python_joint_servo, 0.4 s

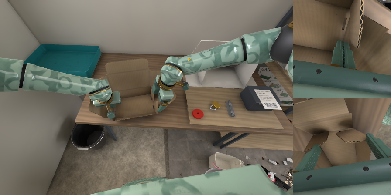R joints 99 30 -121 99 -109 55 -37, 480 -114 79, 8 20 -98, -100 -3 -9, 101. L joints 98 19 -129 94 -130 56 -103, 511 110 36, 29 -2 -96, -1 100 -2, 2. Torso joints 318. Base. Head -9 54. Camera 145 -11 584, 58 -9 -81, -15 -99 0
right.servo_j([1.734, 0.530, -2.119, 1.735, -1.899, 0.955, -0.645])
right.gripper.move(0.101)
left.servo_j([1.709, 0.333, -2.258, 1.648, -2.271, 0.974, -1.803])
left.gripper.move(0.002)
torso.move(0.318)
base.move(0.000, 0.000, 0.000)
head.move(-0.151, 0.950)

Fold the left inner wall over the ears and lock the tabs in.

right.servo_j([1.707, 0.489, -2.102, 1.630, -1.826, 0.966, -0.740])
left.servo_j([1.699, 0.331, -2.257, 1.630, -2.249, 0.965, -1.823])
left.gripper.move(0.000)
